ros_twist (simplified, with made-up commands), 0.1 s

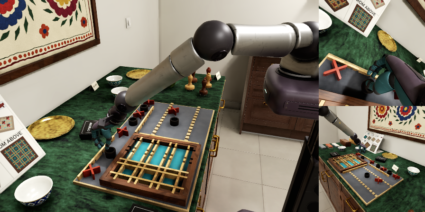R 705 207 81, -1 0 -100, 99 -16 -1, 14, tips 15 33 124, 24 61 125, 7 61 125, -10 40 66, -22 39 59. Base. Camera 256 861 643, 28 -84 -46, -95 -32 -1

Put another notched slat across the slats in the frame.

twist: {linear: {x: 0.060, y: -0.010, z: -0.050}, angular: {x: 0.01, y: -0.04, z: 0.27}}
gripper: {position: 0.014}
thumb: {thumb_x: 0.000, thumb_y: 0.000, thumb_z: 0.000}
index: {index_x: 0.000, index_y: 0.000, index_z: 0.000}
middle: {middle_x: 0.000, middle_y: 0.000, middle_z: 0.000}
ring: {ring_x: 0.000, ring_y: 0.000, ring_z: 0.000}
little: {little_x: 0.000, little_y: 0.000, little_z: 0.000}
cmd_vel: {linear: {x: 0.000, y: 0.000}, angular: {z: 0.00}}
